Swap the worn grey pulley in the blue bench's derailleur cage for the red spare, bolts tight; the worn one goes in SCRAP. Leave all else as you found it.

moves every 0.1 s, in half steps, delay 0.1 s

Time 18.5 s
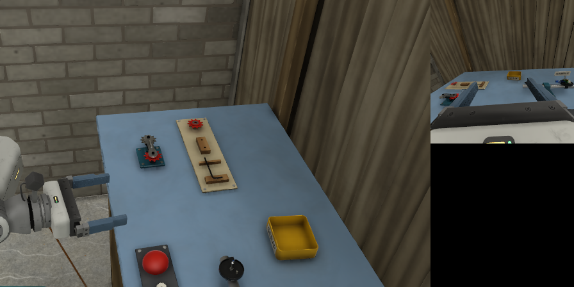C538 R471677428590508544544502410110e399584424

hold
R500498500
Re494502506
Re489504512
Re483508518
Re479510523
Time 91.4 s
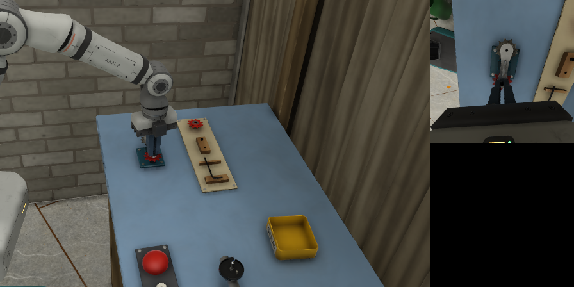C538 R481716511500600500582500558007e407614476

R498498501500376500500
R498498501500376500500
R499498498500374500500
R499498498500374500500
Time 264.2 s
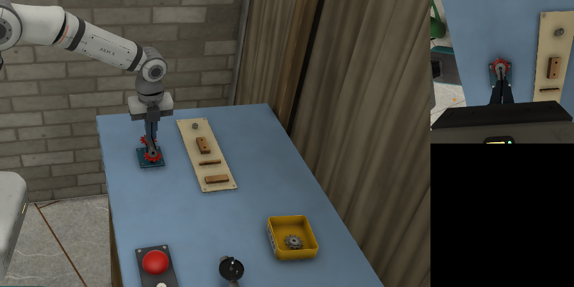C538 R479711521503600504595496532003e403613477

hold
hold
hold
R500496500
R503492498500496500500
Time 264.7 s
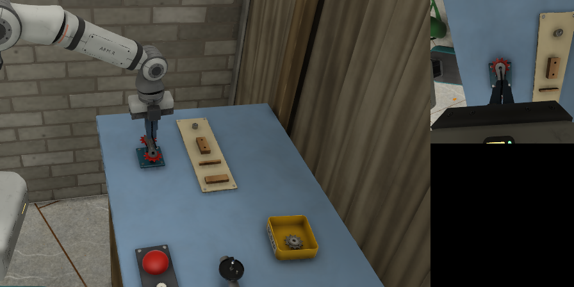C538 R479710521503600504594496533003e403613477

R514488496500482500500
R527488494499464503500
R545492492500440507500
R561496491499418510500
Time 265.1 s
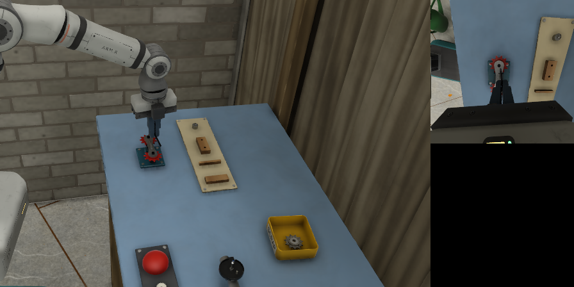C538 R481708520502600504589497544003e405613477

R569500493498402508500
R570504494498394508500
R567504497496390508500
R563504497493390507500
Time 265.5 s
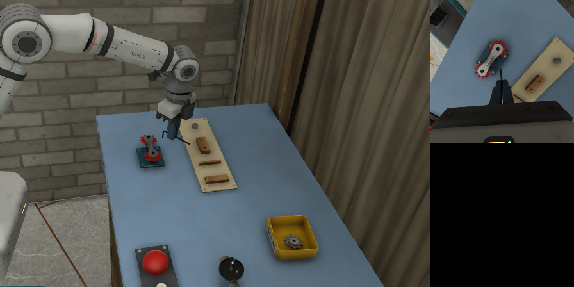C538 R495708519492600501543502590003e419621481

R555504500490390507500
R548504500489390505500
R544504498489390502500
R537502495490390499500
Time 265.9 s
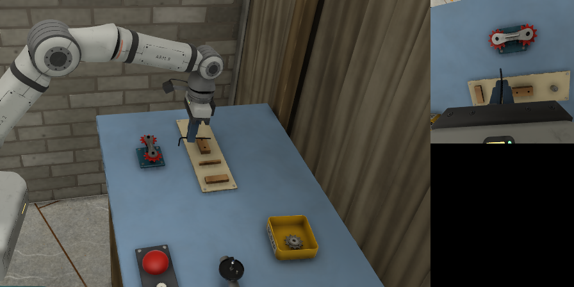C538 R507709518491599488466508594003e430630487

R532504491488390496500
R529508486486392493500
R528514477483394489500
R529522471481400486500
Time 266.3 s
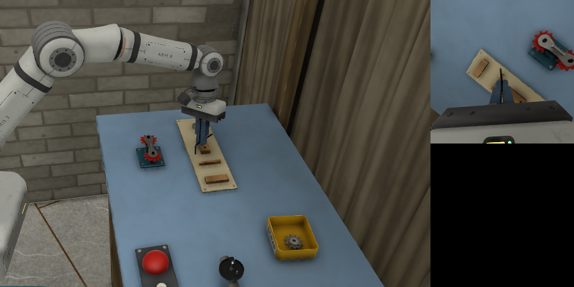C538 R514710516506597478410515542003e430631489

R530532469481406479500
R530538466484414475500
R524536467488430474500
R520532475492450481500
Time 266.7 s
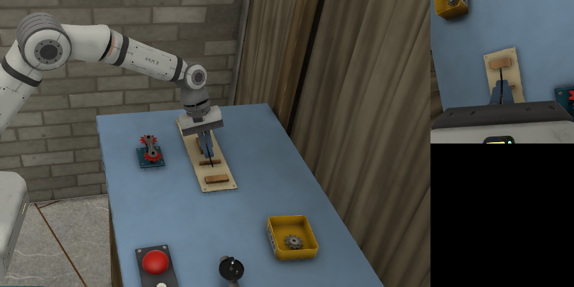C538 R520716510534592479408528474003e424625485

R510526486497470488500
R504520492498486494500
R501512497
R502508499
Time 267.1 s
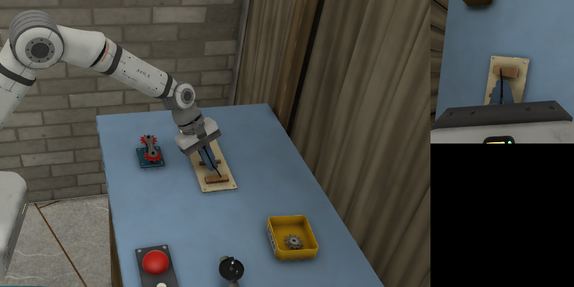C538 R523722507548587487421536450003e422623482

hold
R499506498498500501519
hold
hold
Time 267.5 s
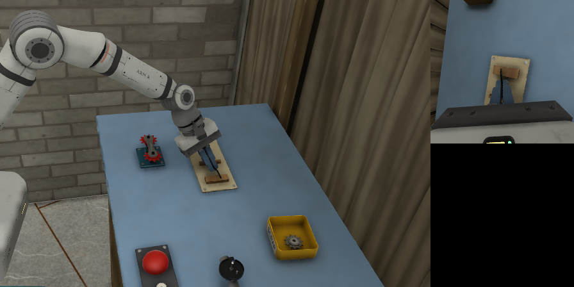C538 R523722507548587487421536450003e422623482

hold
hold
hold
hold
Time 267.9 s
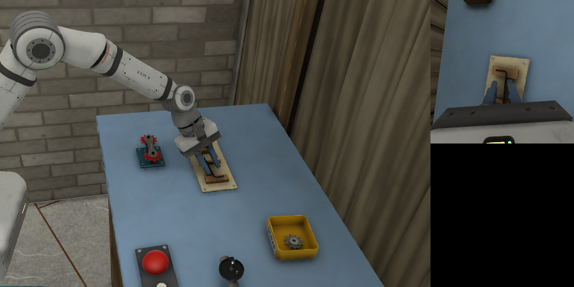C538 R523723506548587486421536450022e422623482

hold
R498496501
R494490502
R489480502
R485470503497498499500
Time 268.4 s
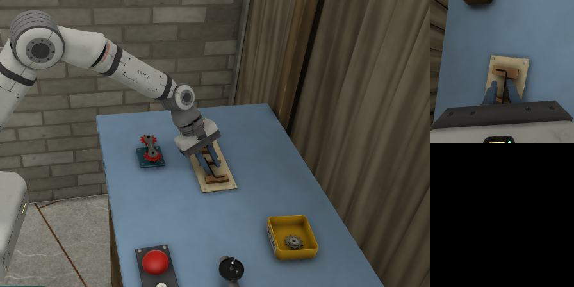C538 R523722507548587486421536450022e422623482

R481454503488496500500
R473438503476492504538
R469418504464488504500
R465408501457486507500
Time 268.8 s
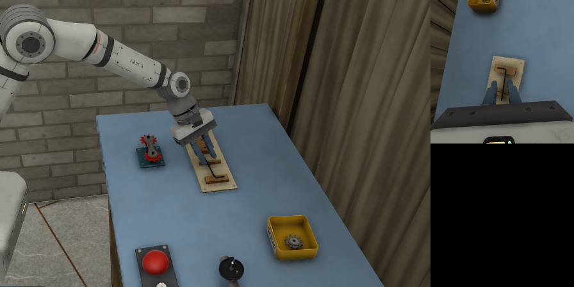C538 R519713507548586481423530445023e417620482

R468408502455486508500
R471420503461488509500
R479442502471490507500
R486462500482494505500
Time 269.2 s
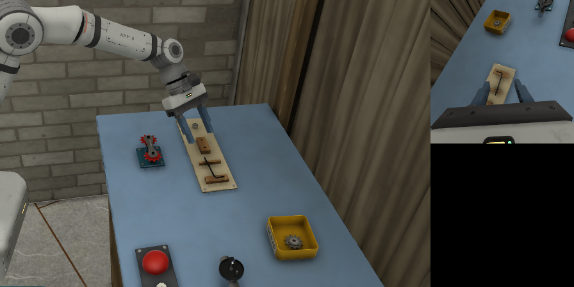C538 R512695508546579461428508431059e411617484

R494482499489498502500
hold
hold
hold
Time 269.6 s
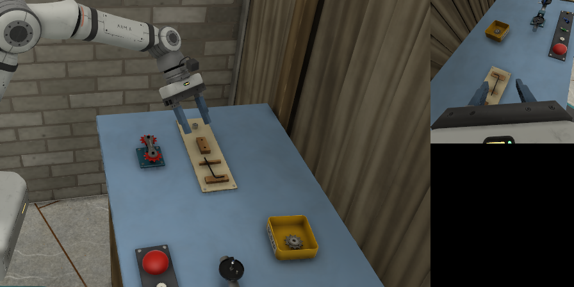C538 R510690508546576455430500429060e409617485

hold
hold
hold
hold
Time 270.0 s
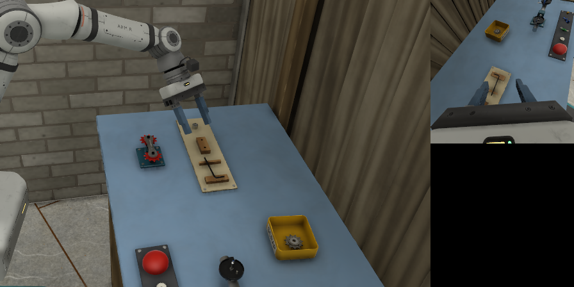C538 R510690508546577455430500429060e410617485

hold
hold
hold
hold
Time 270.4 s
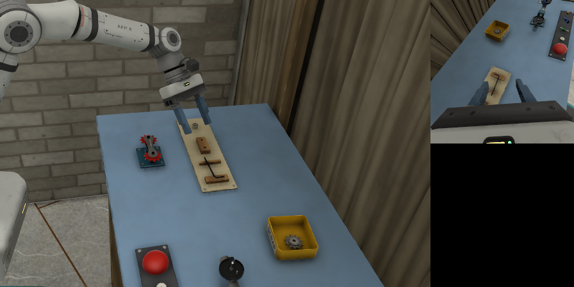C538 R510690508546577455430500429060e410617485

done
